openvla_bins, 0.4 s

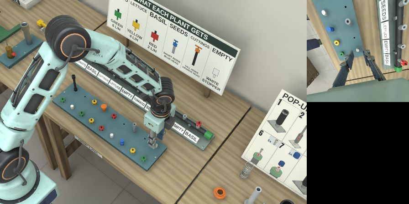R 12 132 1416, -6 59 81, 61 -62 49, 34. Base. Camera 1290, 6 -58 -81

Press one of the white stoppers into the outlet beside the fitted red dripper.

128 131 131 128 128 128 63 128 128 128
